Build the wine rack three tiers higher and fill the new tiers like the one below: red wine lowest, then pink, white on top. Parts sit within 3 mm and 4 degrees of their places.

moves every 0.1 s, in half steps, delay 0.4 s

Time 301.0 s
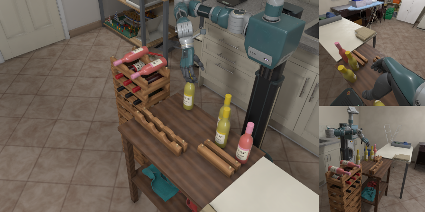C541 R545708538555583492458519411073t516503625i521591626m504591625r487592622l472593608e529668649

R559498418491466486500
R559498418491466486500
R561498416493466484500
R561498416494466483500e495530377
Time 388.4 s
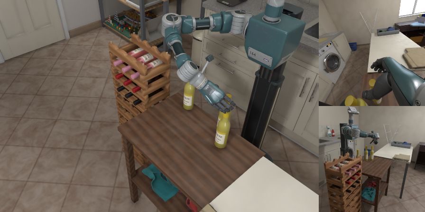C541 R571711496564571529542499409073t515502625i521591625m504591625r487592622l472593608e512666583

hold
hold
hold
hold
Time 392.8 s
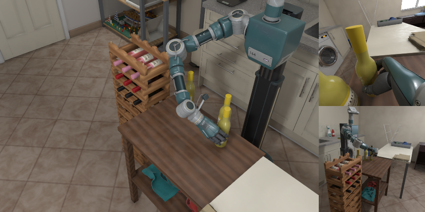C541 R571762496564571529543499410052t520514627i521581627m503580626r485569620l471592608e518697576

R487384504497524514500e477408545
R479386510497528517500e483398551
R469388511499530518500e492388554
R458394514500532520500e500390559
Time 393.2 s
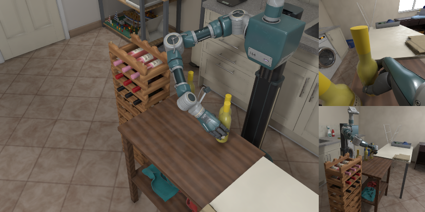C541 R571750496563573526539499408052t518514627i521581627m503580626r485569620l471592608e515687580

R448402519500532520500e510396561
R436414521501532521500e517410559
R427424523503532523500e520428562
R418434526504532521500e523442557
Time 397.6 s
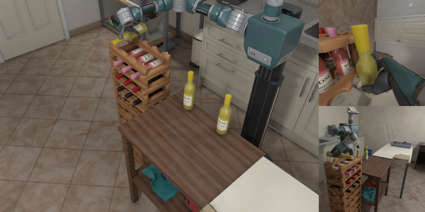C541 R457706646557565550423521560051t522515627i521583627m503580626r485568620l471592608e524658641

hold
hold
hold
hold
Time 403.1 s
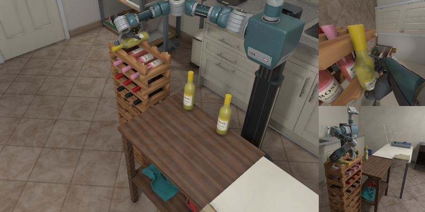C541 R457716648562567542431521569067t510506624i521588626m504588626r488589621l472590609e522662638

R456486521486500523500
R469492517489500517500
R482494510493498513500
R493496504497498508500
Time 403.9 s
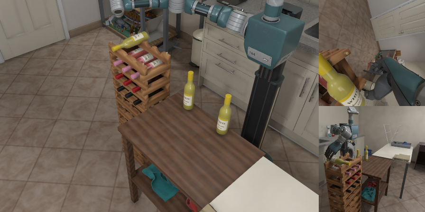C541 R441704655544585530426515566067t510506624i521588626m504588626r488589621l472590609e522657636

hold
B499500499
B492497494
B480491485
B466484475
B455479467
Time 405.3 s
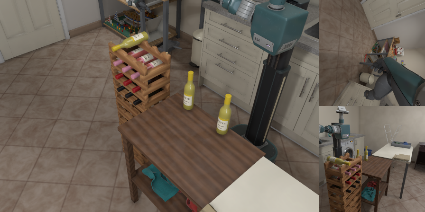C541 R475704718547585522438515577067t510506624i521588626m504588626r488589621l472590609e549657683

hold
hold
hold
hold
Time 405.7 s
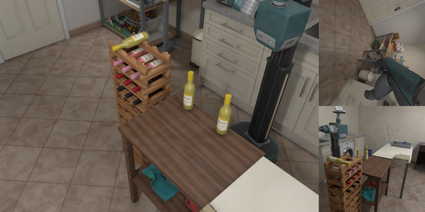C541 R483704728548586520441514579067t510506624i521588626m504588626r488589621l472590609e558657695

hold
hold
hold
hold
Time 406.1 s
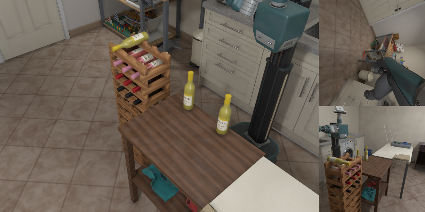C541 R482704728548585520441515579067t510506624i521588626m504588626r488589621l472590609e558657694

R510490484499496504500t505497501i500503500m500503500r500503500l500503499
R517482466494492508500
R527482442489486514500t504497500
R534488421484482518500
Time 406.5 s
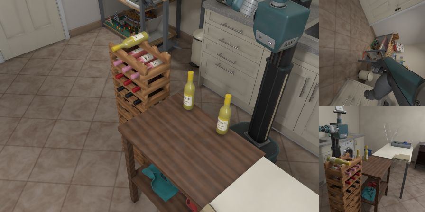C541 R482704728548585520441514579067t510506624i521588626m504588626r488589621l472590609e558657694

R539494404482480521500
R539496395479478521500
R539496392477476520500
R539498392476476518500
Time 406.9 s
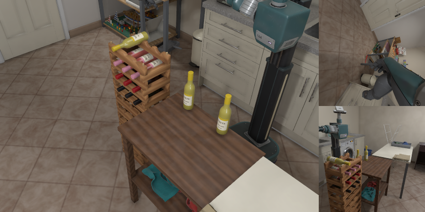C541 R485701719539590519434513574073t515503625i521591626m504591626r488591621l472593608e564659701

R538498394476478518500
R538500394475478517500
R539502395475476514500
R539502395473476513500e521522510
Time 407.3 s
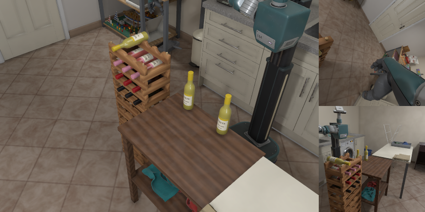C541 R492701696522597511420511559074t515502624i521591626m504591626r488591621l472593608e575666711

R539502395473476513500e518520507
R539504395472476511500e517516508
R539504395470476510500e514514506
R539508398470478510500
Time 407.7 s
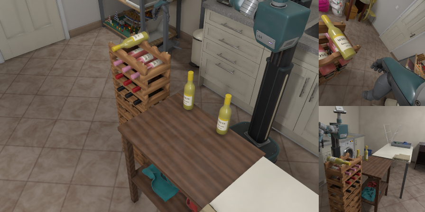C541 R499701674509600496410509543074t515502624i521591626m504591626r488591621l472593608e582670714

R538506397470476510500
R539510398470476507500
R539510398469476506500
R538510399467476504500
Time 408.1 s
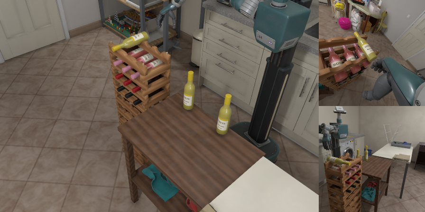C541 R507702651502597477403508524074t515502624i521591626m504591626r488591621l472593608e585673716

R538512399469476503500
R539514398470476501500
R539514398469476500500
R538516399469476500500
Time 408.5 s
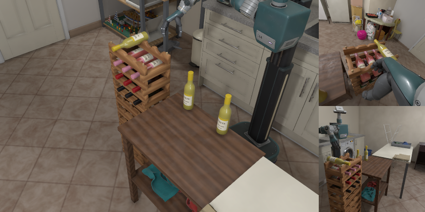C541 R515703628502590457400505506074t515502624i521591626m504591626r488591621l472593608e585673716

R538516399469476497500
R538518399469478497500
R537518398470478496500
R535518400470476493500
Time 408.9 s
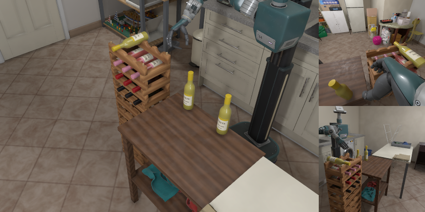C541 R523706606511579439401504487074t515502624i521591626m504591626r488591621l472593608e581670714

R534516409473478493500
R530516425479482493500
R523518449484488496500
R514518469492494497500
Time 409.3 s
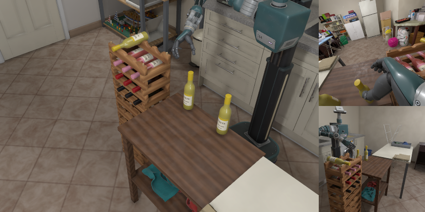C541 R531708584525563426405501469074t515502624i521591626m504591626r488591621l472593608e569665706

R508512486496498499500
hold
hold
hold
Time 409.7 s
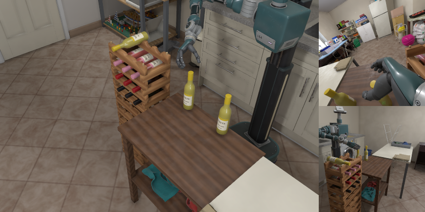C541 R537712570536551422409500458074t515502624i521591626m504591626r488591621l472593608e559667696

hold
hold
hold
R501502499
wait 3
R501520499
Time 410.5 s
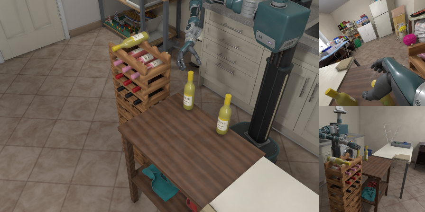C541 R537713569537550422409500458074t515502624i521591626m504591626r488591621l472593608e558669695

R501542499
R501566499
R500582497
R501598499
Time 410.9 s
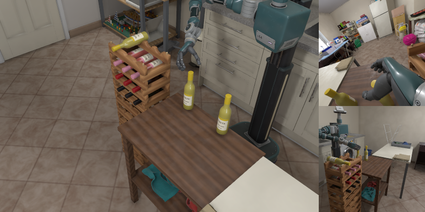C541 R537713569537550421409500458074t515502624i521591626m504591626r488591621l472593608e558669695

R503604500
R504608499
R504604499
R504590501
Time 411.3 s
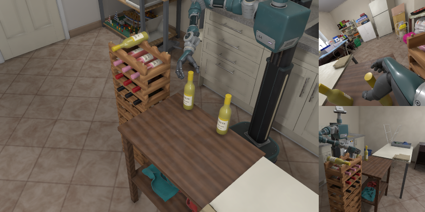C541 R536729568537550422410500457074t515502624i521591626m504591626r488591621l472593608e557679693

R504570501
R503550500
R501534499
R504522499
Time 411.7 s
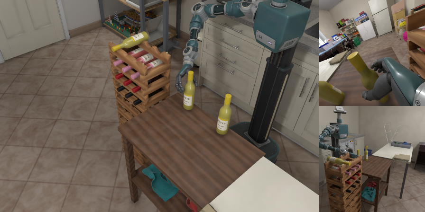C541 R536751568537550421410500457074t515502624i521591626m504591626r488591621l472593608e561697691

R503514500
R503508500
hold
hold
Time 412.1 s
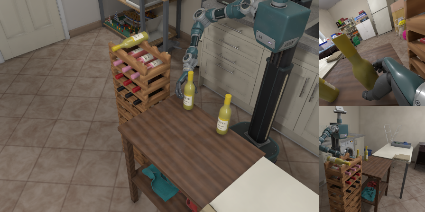C541 R536761568537550421409500458074t515502624i521591626m504591626r488591621l472593608e564706689

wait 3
Rt501506500i500494499m500494499r500495500
Rt503521500i500483500m500487500r499486500
Rt502524502i502493502m499492503r496490503
Rt504531497i501483498m500484496r498484498
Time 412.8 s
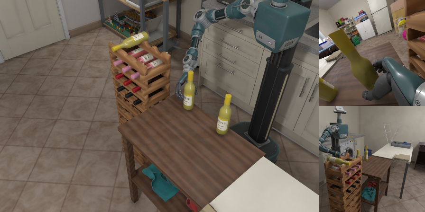C541 R536763568537550421409500458074t515502624i521591626m504591626r488591621l472593608e565708688

Rt503534494i502483498m500484496r500484497
Rt502534494i502482498m500484496r501484497
Rt500535494r501485496
Ri500486499m500488498r501485495
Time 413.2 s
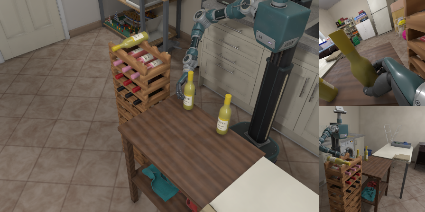C541 R536763569537550421409500458054t517515626i522584627m503584627r485580623l472593608e565708688

Rt499537493m500490499r502485495
Rt499538493r502485495
hold
hold
R501498499
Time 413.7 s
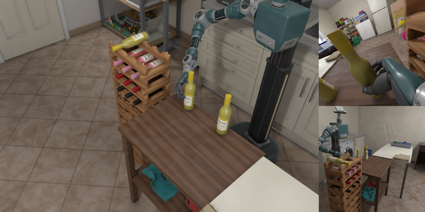C541 R536763569537550421409500458052t518512627i525579627m503579626r485572621l471593608e565708688

hold
R500496500
hold
hold
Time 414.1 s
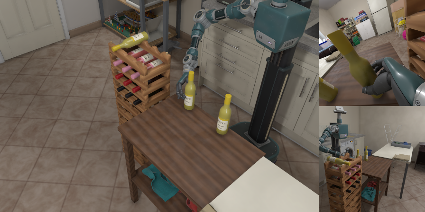C541 R536763568537550421409500458052t518512627i525579627m503578626r484571620l471593608e565708688

hold
R501482499
R501462499
R500434497501500501500
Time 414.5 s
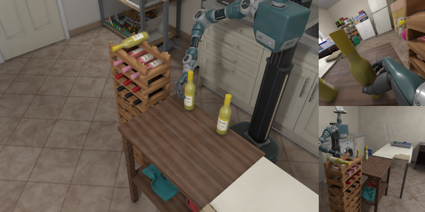C541 R536763568537550421409500458052t519512627i525580627m503579627r484570620l471593608e565708688

R497412500504502501500
R489398500510506501500
R484394501513508501500
R479398501514508503500
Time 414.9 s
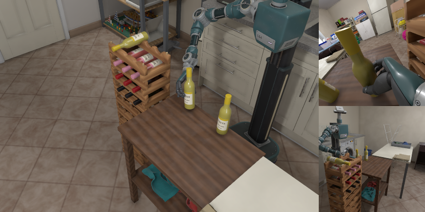C541 R536758568537550422409500458052t517513627i525580627m503579627r484569620l471593608e564705689

R476402501516508501500
R467402501518510501500
R458398503524512501500
R446404503528512500500
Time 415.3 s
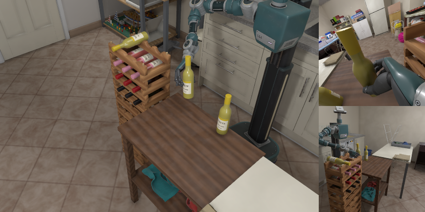C541 R533738569532557424407503462052t517513627i525580627m503579627r484569620l471593608e557688691

R439414502531514497500
R432430503533516496500
R429446503533516493500
R428460504531516491500e473460442
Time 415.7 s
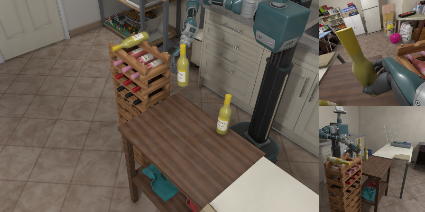C541 R524719570526569432405508471052t517513627i525580627m503579627r484569620l471593608e554671690

R428470507531516491500e474462438
R432478511533516490500e477468438
R438482514531516489500e480474438
R445484519531516489500e483476438
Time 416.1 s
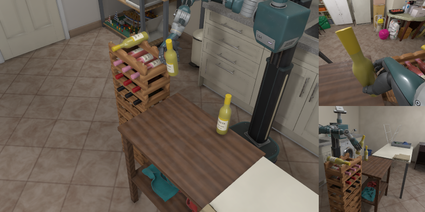C541 R509707572524582449403518485052t517513627i525580627m503579627r485569620l471593608e549660681

R451488524531518489500e486478438
R458488528530518487500e489482441
R466492534530518487500e490488445
R473494538530516487500e493490448
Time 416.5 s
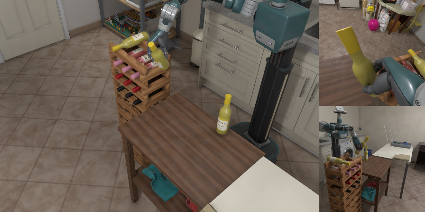C541 R494704575526590467404529502051t518513627i525581627m503579627r485569620l471593608e544652668

R482496544530516487500
R489498548530518484500
R496500552530518484500
R503504557530516484500
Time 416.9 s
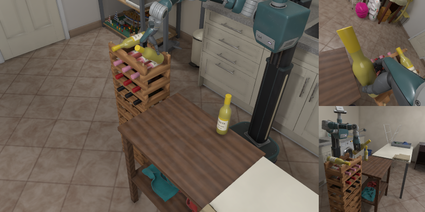C541 R485703583533593484409536522051t519514627i525581627m503579627r485568620l471593608e541648656

R507506561528516483500
R510506564528516483500
R509506562527516482500
R507504558524516482500
